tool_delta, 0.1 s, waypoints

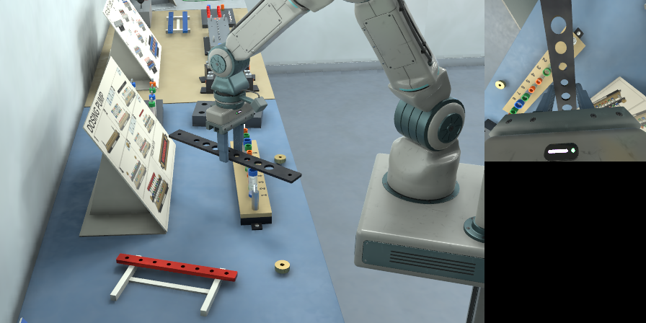R -34 708 1343, 0 100 0, -62 0 -79, 40. Base. Camera 844, -1 48 88, 100 1 0

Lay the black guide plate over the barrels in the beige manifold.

R469457496500499546461
